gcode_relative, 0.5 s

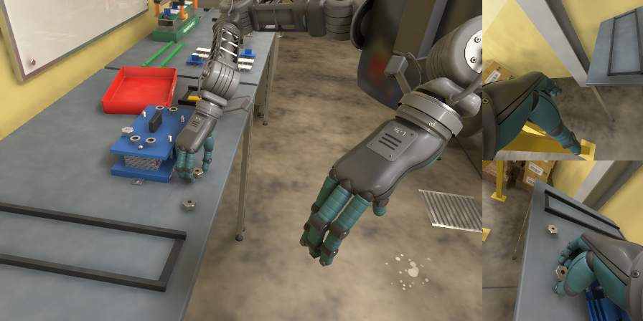R 480 -212 15, -1 1 -100, 93 37 -1, 39, tips 15 20 124, 23 75 125, 6 73 125, -10 41 64. L 496 235 229, 0 0 -100, -100 0 0, 96, tips 15 12 123, 21 -106 124, 4 -106 125, -12 -107 122. Base. Camera 792 433 533, -46 -69 -56, -85 53 5

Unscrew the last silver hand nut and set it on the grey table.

T1 G91 G1 X0.8 Y-0.6 Z30.4 A0.0 B0.0 C-5.1 S37.9
T1 M100 (middle) 0.0 1.1 0.0
T1 M100 (ring) 0.0 -0.8 1.3
